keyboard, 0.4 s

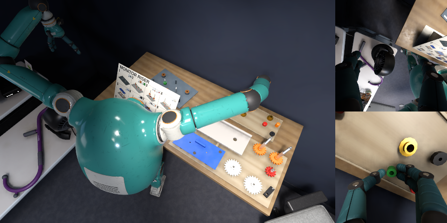R 474 1011 671, 0 100 1, -100 0 2, 24, tips 0 -21 145, 12 20 146, -12 20 146. L -556 660 815, 0 100 -1, 97 -1 -25, 126, tips 0 75 145, 12 -74 147, -12 -74 147. Base. Camera 1876, -2 84 54, 100 3 0

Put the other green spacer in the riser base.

R> x12 thumb 0 7 0 index 0 -5 0 middle 0 -7 0
